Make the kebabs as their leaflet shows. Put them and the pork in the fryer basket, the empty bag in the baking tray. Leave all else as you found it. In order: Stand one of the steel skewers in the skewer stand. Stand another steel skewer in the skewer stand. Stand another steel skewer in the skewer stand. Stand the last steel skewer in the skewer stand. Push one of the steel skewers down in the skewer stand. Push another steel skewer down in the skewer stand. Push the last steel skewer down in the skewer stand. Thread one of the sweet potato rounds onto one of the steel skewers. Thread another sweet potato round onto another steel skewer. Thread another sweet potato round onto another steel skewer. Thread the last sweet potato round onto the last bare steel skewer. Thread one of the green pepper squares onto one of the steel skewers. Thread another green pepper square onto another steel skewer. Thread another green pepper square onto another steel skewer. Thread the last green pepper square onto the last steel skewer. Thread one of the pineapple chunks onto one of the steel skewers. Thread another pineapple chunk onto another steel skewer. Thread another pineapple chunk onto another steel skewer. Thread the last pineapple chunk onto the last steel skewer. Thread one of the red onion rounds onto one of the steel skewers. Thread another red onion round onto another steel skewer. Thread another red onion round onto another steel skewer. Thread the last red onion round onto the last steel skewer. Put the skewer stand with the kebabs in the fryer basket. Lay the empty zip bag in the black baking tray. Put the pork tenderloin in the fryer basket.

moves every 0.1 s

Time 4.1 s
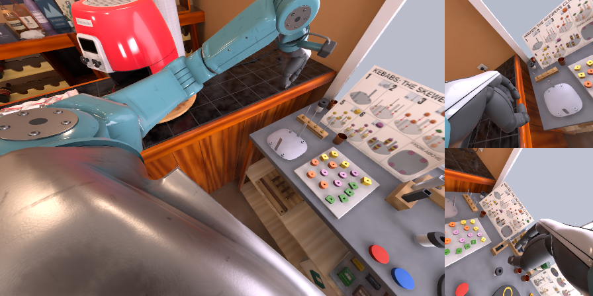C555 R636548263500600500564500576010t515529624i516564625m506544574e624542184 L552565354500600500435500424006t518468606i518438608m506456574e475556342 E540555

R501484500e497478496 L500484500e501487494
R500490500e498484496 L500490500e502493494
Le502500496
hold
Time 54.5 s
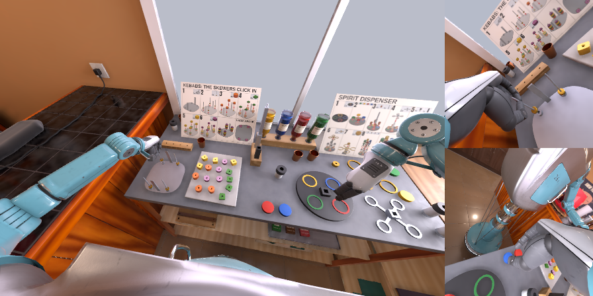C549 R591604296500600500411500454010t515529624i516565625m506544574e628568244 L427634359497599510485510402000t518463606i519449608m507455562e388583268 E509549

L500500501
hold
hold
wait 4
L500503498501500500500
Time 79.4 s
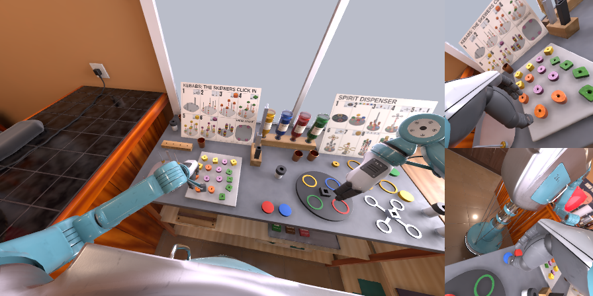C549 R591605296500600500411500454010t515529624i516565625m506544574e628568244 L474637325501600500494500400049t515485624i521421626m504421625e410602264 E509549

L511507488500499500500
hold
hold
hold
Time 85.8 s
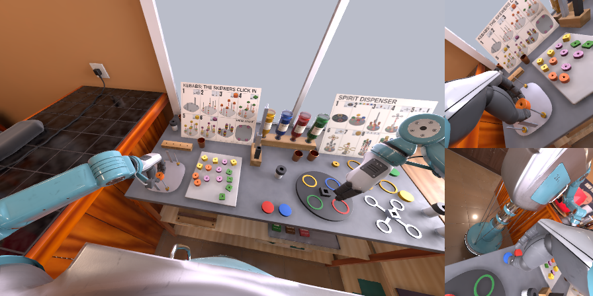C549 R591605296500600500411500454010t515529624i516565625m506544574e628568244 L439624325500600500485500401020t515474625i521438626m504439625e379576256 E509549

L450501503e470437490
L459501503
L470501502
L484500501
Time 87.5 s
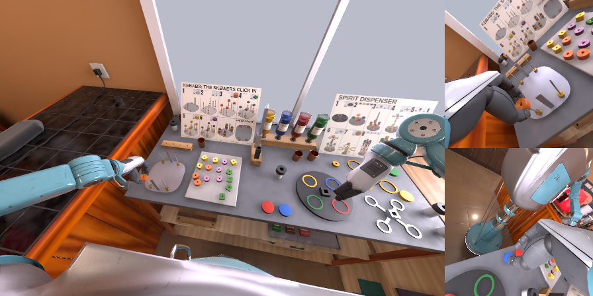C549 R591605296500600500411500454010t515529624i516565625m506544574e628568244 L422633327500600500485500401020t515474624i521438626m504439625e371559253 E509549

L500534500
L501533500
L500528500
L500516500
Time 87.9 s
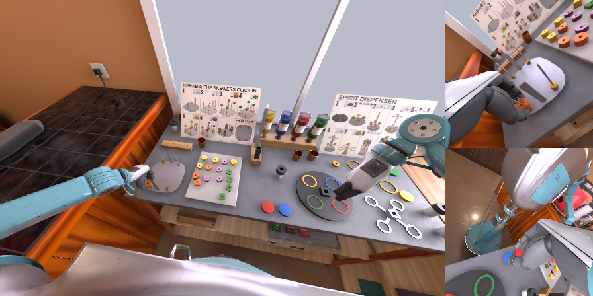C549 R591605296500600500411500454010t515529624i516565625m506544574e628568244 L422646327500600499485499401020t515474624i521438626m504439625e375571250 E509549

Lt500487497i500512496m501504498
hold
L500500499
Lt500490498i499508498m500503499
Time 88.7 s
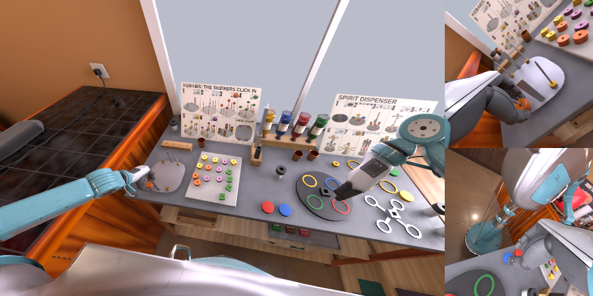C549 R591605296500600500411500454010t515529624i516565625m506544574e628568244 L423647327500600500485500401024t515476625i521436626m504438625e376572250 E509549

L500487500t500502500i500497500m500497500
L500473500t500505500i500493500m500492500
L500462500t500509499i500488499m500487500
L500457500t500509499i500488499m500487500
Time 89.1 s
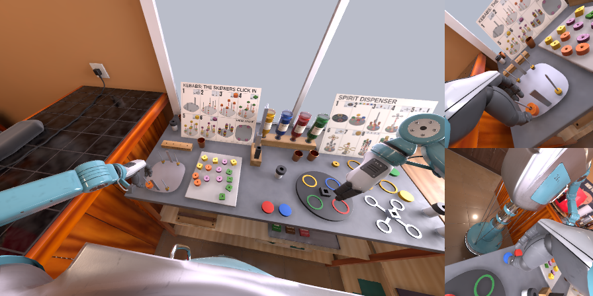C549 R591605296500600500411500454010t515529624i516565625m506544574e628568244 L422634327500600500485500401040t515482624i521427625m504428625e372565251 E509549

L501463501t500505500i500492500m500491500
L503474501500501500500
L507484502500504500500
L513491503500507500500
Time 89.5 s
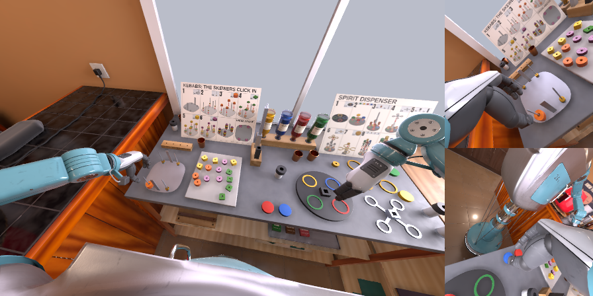C549 R591605296500600500411500454010t515529624i516565625m506544574e628568244 L425624327499600500481500402049t515486625i521421626m504421625e370554254 E509549

L521497505499511499500
L529500507499515499500
L534501508500517500500
L535501507501518500500
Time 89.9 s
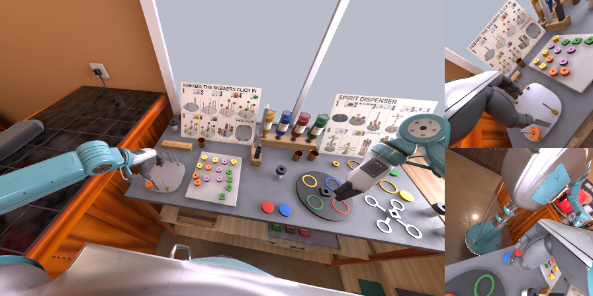C549 R591605296500600500411500454010t515529624i516565625m506544574e628568244 L437624330500600499460499408049t515486625i521421626m504421625e374565257 E509549

L533502507500517500500
L531505507500516500500
L530509507500516499500
L530513507500516499500
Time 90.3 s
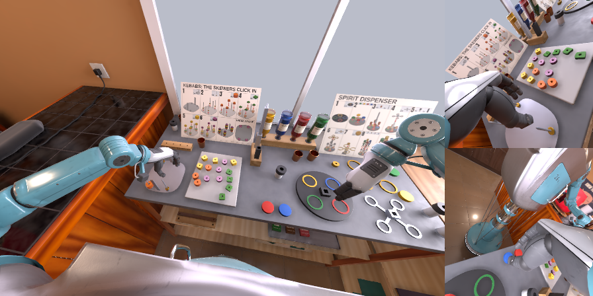C549 R591605296500600500411500454010t515529624i516565625m506544574e628568244 L450627333500600499439500420049t515486625i521421626m504421625e381576264 E509549

L531517507500517500500
L533520507501518500500
L534521507501518500500
L533520507500517499500
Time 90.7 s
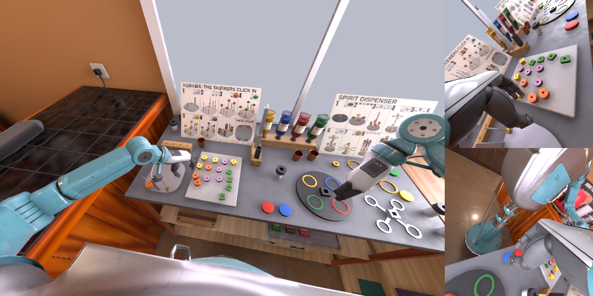C549 R591605296500600500411500454010t515529624i516565625m506544574e628568244 L464635336500600500421500439049t515486625i521421626m504421625e391584272 E509549

L527516506500514499500
L519511505500511500500
L510506502500506500500
hold
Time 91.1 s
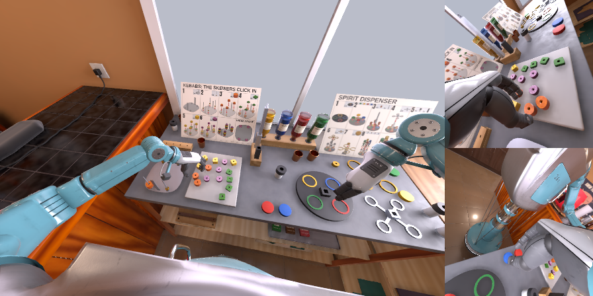C549 R591605296500600500411500454010t515529624i516565625m506544574e628568244 L471639338500600499413500450049t515486625i521421626m504421625e399587278 E509549

L500500500
hold
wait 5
L499507500t500493500i500506500m500505500
L499515500
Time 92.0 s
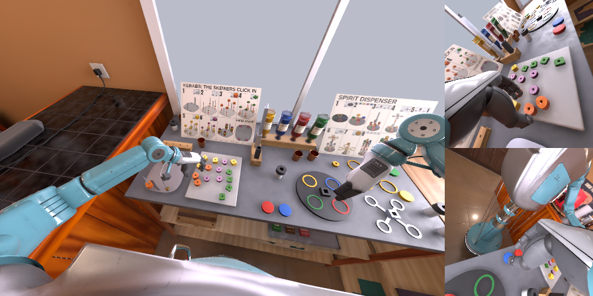C549 R591605296500600500411500454010t515529624i516565625m506544574e628568244 L471640338500600500414500450047t515485625i521423626m504422625e399588277 E509549

L499519500i500506500m500505500
L499519500t500495500i500506500m500505500
L500515500t500495500i500506500m500505500
L500509500t500495500i500506500m500505500
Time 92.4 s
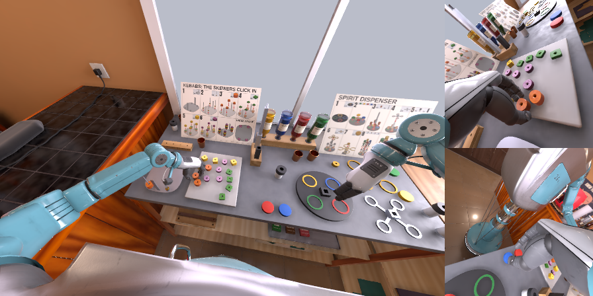C549 R591605296500600500411500454010t515529624i516565625m506544574e628568244 L471648338500600499413500450032t515477625i521431626m504429625e401590276 E509549

L500504500t500495500i500506500m500505500
L500502500501500500500t500495500i500506500m500505500
Lt500494500i500506500m500505500
Lt500496499i500502499m500505500
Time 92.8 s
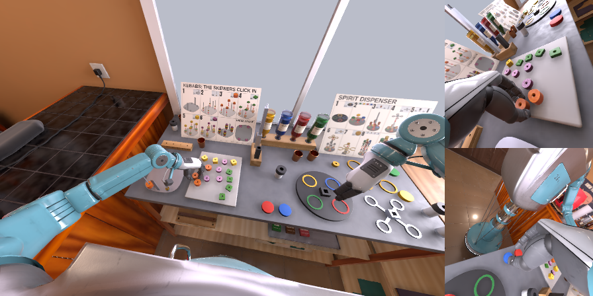C549 R591605296500600500411500454010t515529624i516565625m506544574e628568244 L471648338500600500413500450023t515474625i521437626m504435625e401590276 E509549

Lt500498499m500505500
L500500500t500493499i499505499m500501500
L500491500t501488497i499508498m500501498
L498480500t501483496i499511497m500503498
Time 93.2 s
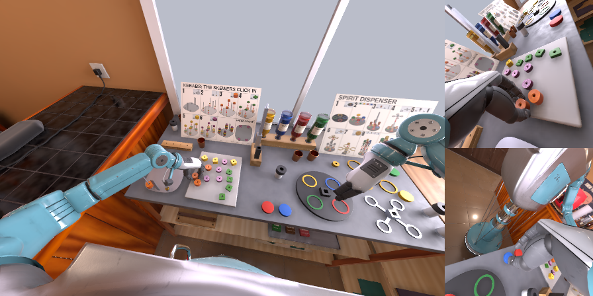C549 R591605296500600500411500454010t515529624i516565625m506544574e628568244 L471647338500600500413500450021t515473625i521438626m504436626e400590276 E509549

L494474503500498500500
L490474505500496500500t501489498i500508498
L483475509500493500500
L476475512500491500500
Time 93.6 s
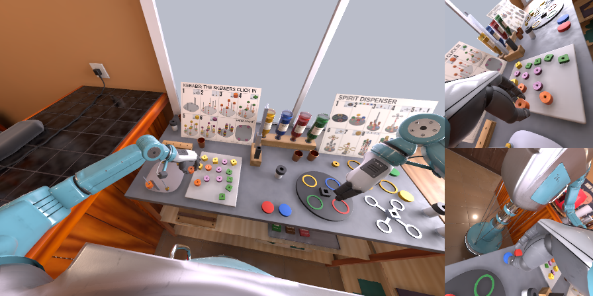C549 R591605296500600500411500454010t515529624i516565625m506544574e628568244 L467636340500600500417500445020t515473625i522438626m504436625e396585277 E509549

L470475515499489500500t501489497
L468475516499488500500
L469479516500488500500
L470484516500488500500
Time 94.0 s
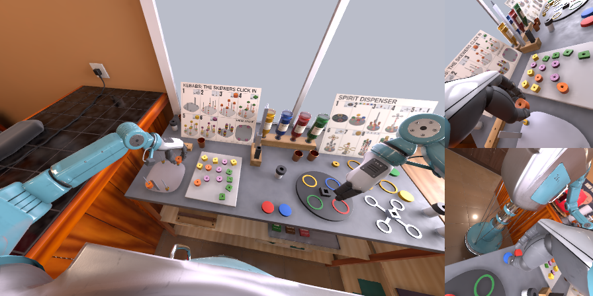C549 R591605296500600500411500454010t515529624i516565625m506544574e628568244 L454626346500600500427500432020t515473625i522438626m504436625e390579276 E509549

L468492516500487500500
L465497517500486500500
L461501519500484501500
L461502520500484501500
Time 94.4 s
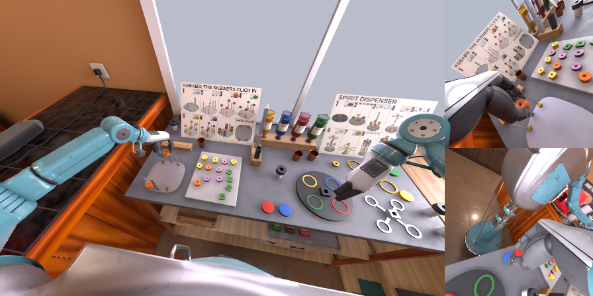C549 R591605296500600500411500454010t515529624i516565625m506544574e628568244 L439624354500600500443500418020t515473625i522438626m504436625e386576274 E509549

L466502517500486500500
L475501512501490500500
L487500506501494500500
L496500502
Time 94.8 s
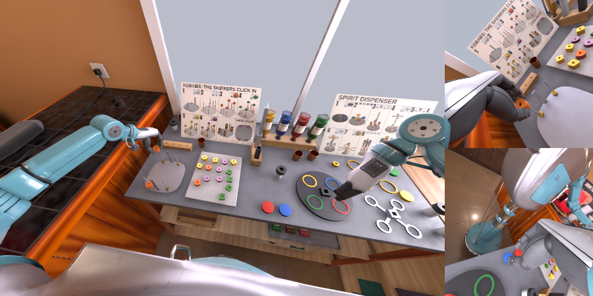C549 R591605296500600500411500454010t515529624i516565625m506544574e628568244 L428624359500600500456500410020t515473625i522438626m504436625e385575273 E509549

hold
hold
hold
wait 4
L501507501
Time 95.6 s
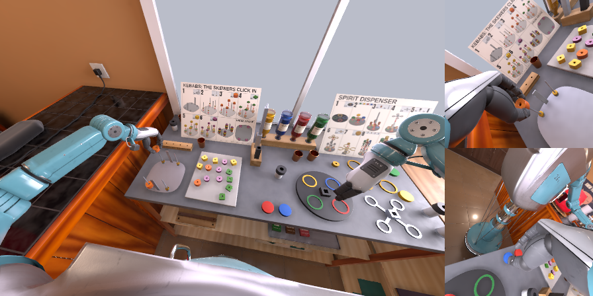C549 R591605296500600500411500454010t515529624i516565625m506544574e628568244 L428625359500600500457500410020t515473625i522438626m504436625e385575273 E509549

L501514502
L501520501
L500524500
L500529500
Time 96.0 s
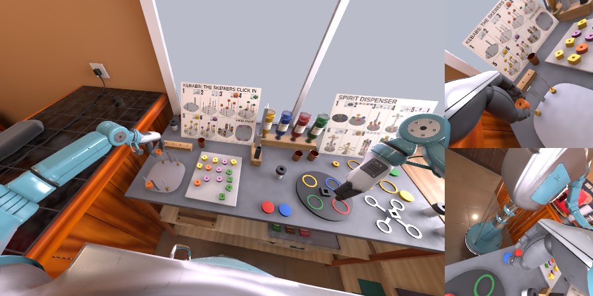C549 R591605296500600500411500454010t515529624i516565625m506544574e628568244 L428632360500600500457500410020t515473625i522438626m504436625e387578273 E509549

L500532500
L500530500
L500525500
L500515500
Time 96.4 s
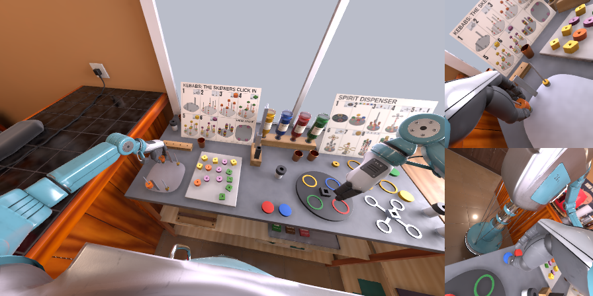C549 R591605296500600500411500454010t515529624i516565625m506544574e628568244 L428645360500600500456500410020t515473625i522438626m504436625e391583273 E509549

Lt502489497
hold
hold
L500501500t501494499i499504499m500502499
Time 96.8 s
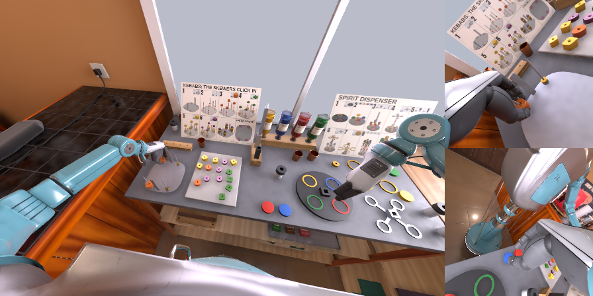C549 R591605296500600500411500454010t515529624i516565625m506544574e628568244 L428646360500600500457500410020t515473625i522438626m504436625e391583273 E509549

L500502500t499500500i500501500m500499500
Lt500501500i500499500
L500499500t500501500i500498500m500498500
L500489500t500502500i500497500m500498500
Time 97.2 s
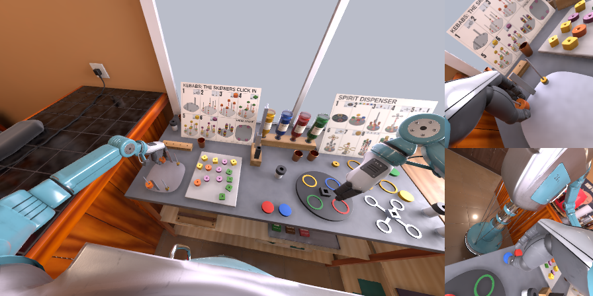C549 R591605296500600500411500454010t515529624i516565625m506544574e628568244 L428646360500600500457500410023t515475625i522437626m504435625e391583273 E509549

L500475500t500503500i500497500m500497500
L500463500t500507500i500490500m500492500
L500458500t500511499i500486499m500487500
L500463500t500508500m500490500
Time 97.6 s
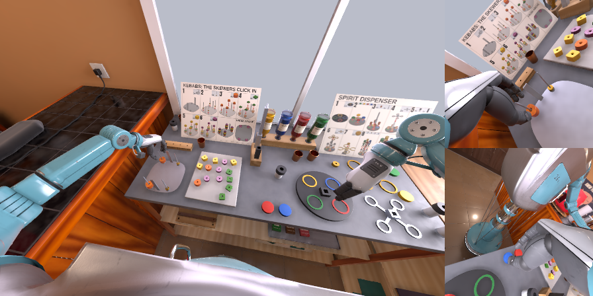C549 R591605296500600500411500454010t515529624i516565625m506544574e628568244 L428633360500600500457500410039t515481625i522427626m504427625e387578273 E509549

L502472499
L507483496499499500500
L512489492500497500500
L521495486500495500500
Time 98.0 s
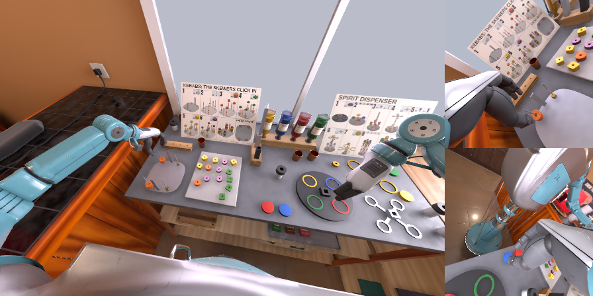C549 R591605296500600500411500454010t515529624i516565625m506544574e628568244 L431624358500600500458500409049t515486625i522421625m504421625e386576273 E509549

L529499481500493500500
L535503477499491500500
L538504476500491500500
L538508476500491500500
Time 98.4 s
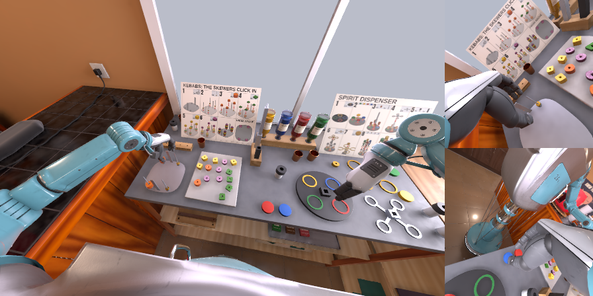C549 R591605296500600500411500454010t515529624i516565625m506544574e628568244 L445624349500600500470500405049t515486625i522421625m504421625e389581272 E509549

L536512476500491500500
L537518475499491500500
L538521476500491500500
L538522475500491500500
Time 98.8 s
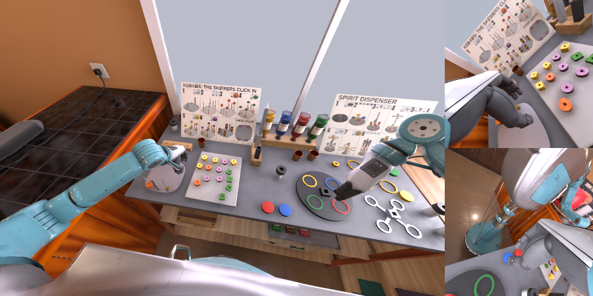C549 R591605296500600500411500454010t515529624i516565625m506544574e628568244 L461631338500600500483500401049t515486625i522421625m504421625e399592270 E509549

L537521476500491500500e530524494
L530518480500492500500
L522513486500494500500
L512507492
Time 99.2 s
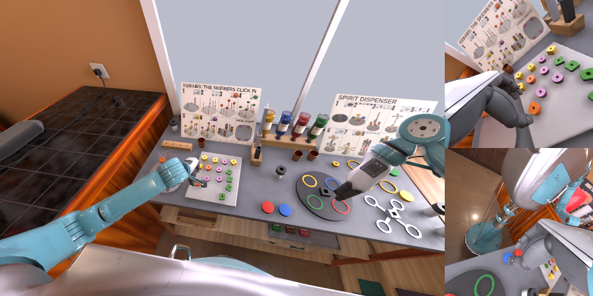C549 R591605296500600500411500454010t515529624i516565625m506544574e628568244 L474639330500600500495500400049t515486625i522421625m504421625e410601267 E509549

hold
hold
hold
hold
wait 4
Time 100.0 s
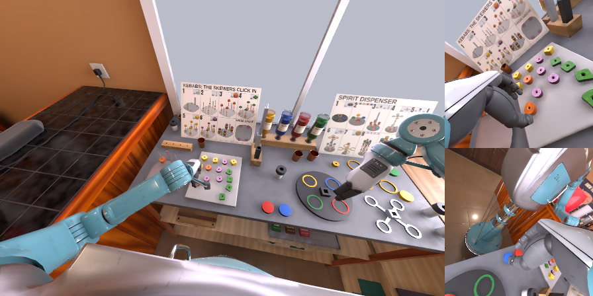C549 R591605296500600500411500454010t515529624i516565625m506544574e628568244 L475639329500600500495500400049t515486625i522421625m504421625e411602267 E509549

L500508500t500493500i499505500m500505500
L500515500
L500519500t500493500i500505500m500505500
L500519500t500494500i500504500m500505500
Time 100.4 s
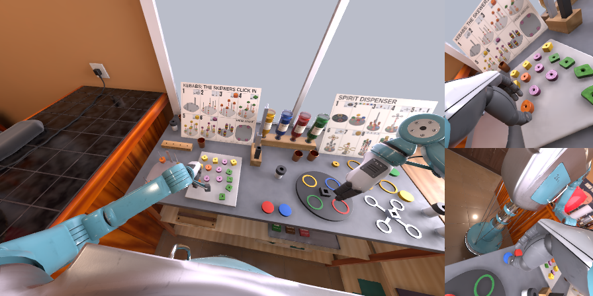C549 R591605296500600500411500454010t515529624i516565625m506544574e628568244 L475644330500600500495500400038t515479625i521426625m504426625e411602266 E509549

L500515500t500495500i500504500m500505500
L500510500t500495500i500504500m500505500
L500505500500500500500t500495499i500504500m500505500
Lt500494499i500504500m500505500
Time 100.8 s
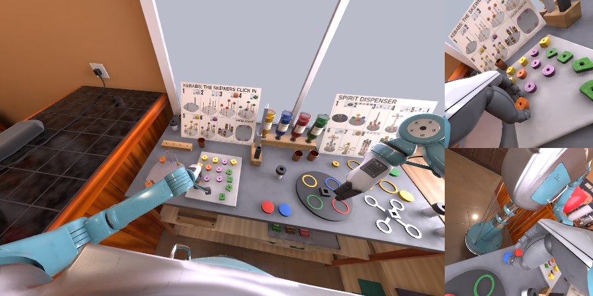C549 R591605296500600500411500454010t515529624i516565625m506544574e628568244 L475649330500600500495500400028t515474625i521431625m504432625e412603265 E509549

Li500504500m500505500
Lt500496500i500504500m500505500
Lt501500500i500499500m500501500
L500500499t501495498i500502499m500501499
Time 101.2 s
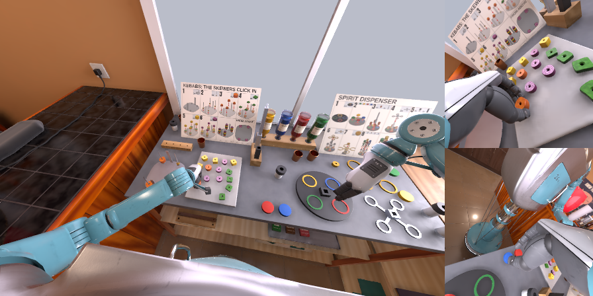C549 R591605296500600500411500454010t515529624i516565625m506544574e628568244 L475649330500600500495500400023t515473625i521433625m504436626e412603265 E509549

L499490499t501490497i500505498m500502498
L498479500t501487496i500508498m501504498
L493473499
L487473497
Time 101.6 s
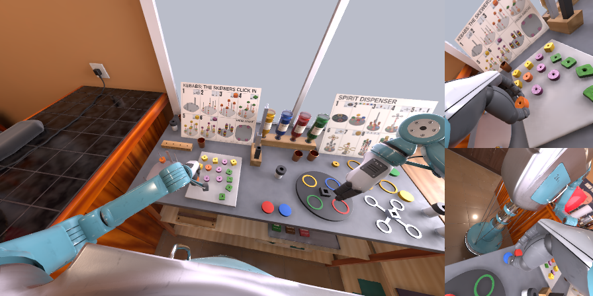C549 R591605296500600500411500454010t515529624i516565625m506544574e628568244 L472640329500600500495500400021t515471624i522434625m504435625e410602266 E509549

L477474495m500505499e477486501
L469475494
L463474493
L462475492
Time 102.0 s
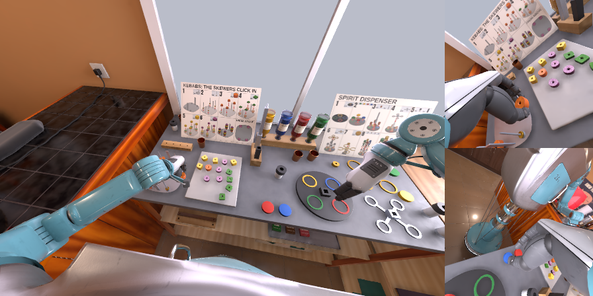C549 R591605296500600500411500454010t515529624i516565625m506544574e628568244 L459629326500600500495500400021t515471624i522434625m504436625e398595264 E509549

L463481492
L465488493
L468495494
L473499495
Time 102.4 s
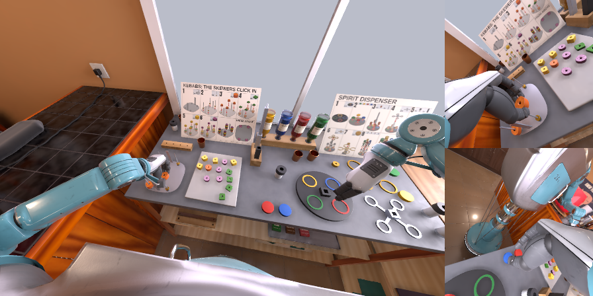C549 R591605296500600500411500454010t515529624i516565625m506544574e628568244 L445625323500600500495500400021t515471624i522434625m504436625e384583258 E509549

L485501497
L495500499
hold
hold
hold
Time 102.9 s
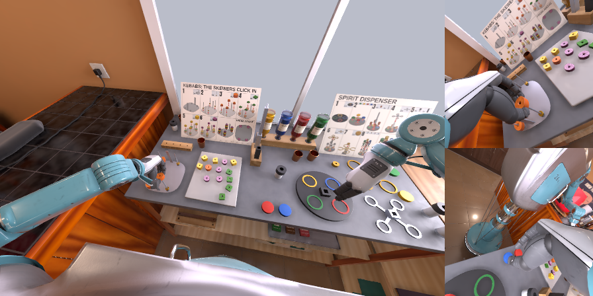C549 R591605296500600500411500454010t515529624i516565625m506544574e628568244 L442625323500600500495500400021t515471624i522434625m504436625e381579256 E509549

hold
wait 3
L500507500
L500514499
L499520499
